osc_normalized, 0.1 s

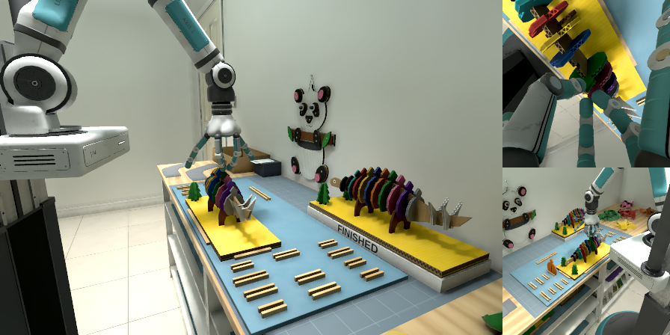R 453 126 196, 2 -1 -100, 28 -96 1, 13, tips 0 -14 146, 105 -34 136, 9 12 146, -8 12 146, -101 -33 138. Base. Camera 434 -670 371, 12 97 -22, 99 -13 -1

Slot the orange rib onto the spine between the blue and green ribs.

[-0.006, 0.094, 0.016, 0.000, 0.000, 0.000, 0.83, 0.000, 0.000, 0.000, 0.000, 0.000, 0.000, 0.000, 0.000, 0.000, 0.000, 0.000, 0.000, -0.008, -0.002, -0.007, 0.000, 0.000, 0.000]
